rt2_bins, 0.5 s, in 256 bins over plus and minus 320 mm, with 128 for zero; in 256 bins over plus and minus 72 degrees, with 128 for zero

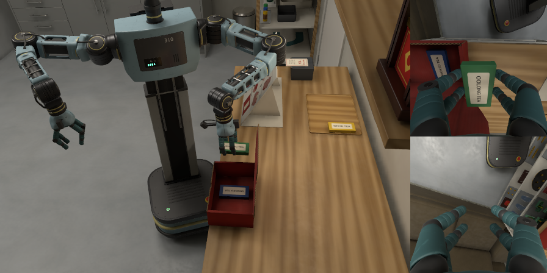R 332 -393 203, 9 8 -99, 0 100 8, 41, tips 18 -28 131, 19 29 131, -19 29 131, -19 -28 131. L 461 174 130, 3 11 -99, -93 36 1, 50, tips 19 33 131, 19 -33 131, -19 -33 131, -19 33 131. Base. Camera 1394 -68 1033, -74 12 -66, 23 97 -8

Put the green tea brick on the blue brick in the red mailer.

0 128 128 128 128 128 128 162 128 128 128 128 128 128 128 128 128 128 128 128 164 115 120 132 126 129 175 128 128 128 128 128 128 128 128 128 128 128 128 128 128 128
